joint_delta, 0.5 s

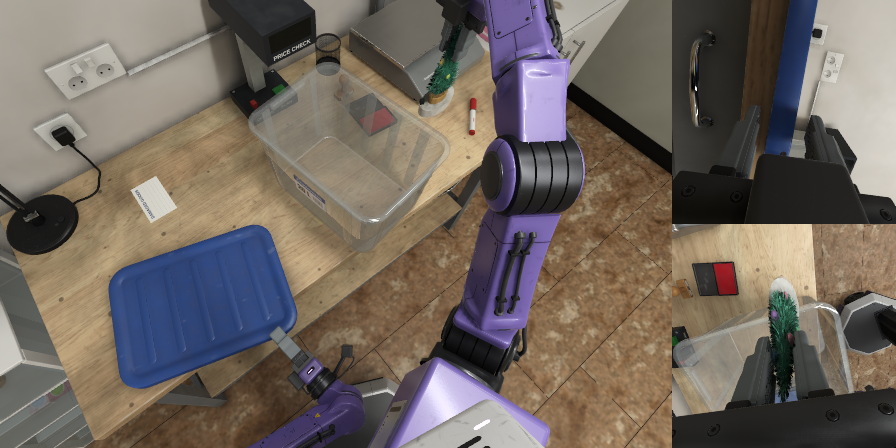R joints 166 19 -52 53 136 124 10, 341 -636 431, 4 -7 -100, -95 31 -6, 22. L joints 61 5 62 109 -83 132 -32, 396 -94 13, 98 -22 0, 0 0 100, 46. Torso joints 758. Camera 206 -30 905, 23 -37 -90, -84 -54 0

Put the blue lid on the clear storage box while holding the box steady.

R461380557570564541578494 L528496517450590412579460
